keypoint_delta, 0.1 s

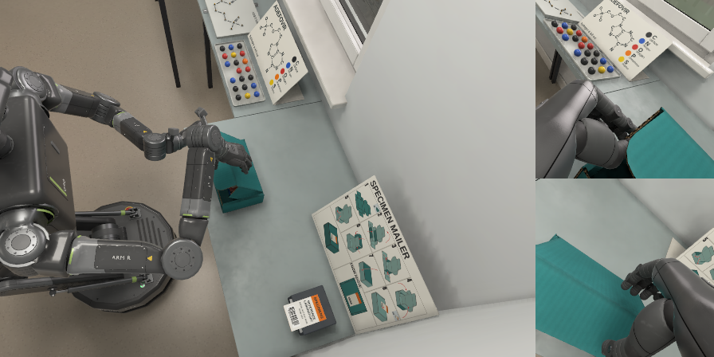R -25 994 506, -17 98 -6, 94 17 30, 70, tips 15 4 124, 21 89 126, 4 89 126, -13 90 122, -27 91 108. L -70 1073 646, 90 43 -10, -11 0 -99, 0, tips 15 -34 124, 21 -50 125, 5 -49 124, -13 -55 121, -27 -49 109. Base. Camera 1200, 9 90 42, 99 -10 0

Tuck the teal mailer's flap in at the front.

R500501499496500500505501503t500500500i500500500m500499500r500500500l500500500 L501502500499502504498502495t499482494i499506498m500502499r500500500l500500500 B500500500
